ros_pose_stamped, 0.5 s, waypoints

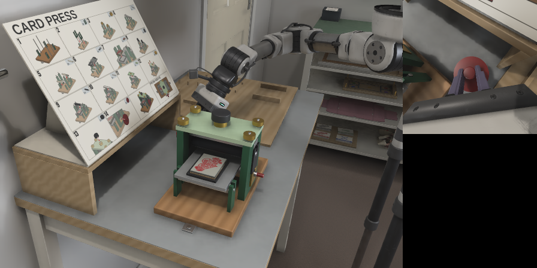R 714 216 44, 38 44 -81, 75 -66 0, 25. Base. Camera 357 1095 550, 30 -82 -48, -93 -37 4
pose: {position: {x: 0.7143, y: 0.2158, z: 0.0443}, orientation: {x: -0.866, y: -0.395, z: -0.280, w: 0.127}}
gripper: {position: 0.0250}
base: {forward: 0.0000, left: 0.0000, turn_left: 0.000}

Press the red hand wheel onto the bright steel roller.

pose: {position: {x: 0.6553, y: 0.2028, z: 0.0778}, orientation: {x: -0.824, y: -0.520, z: -0.210, w: 0.085}}
gripper: {position: 0.0124}
base: {forward: -0.0001, left: -0.0001, turn_left: 0.000}
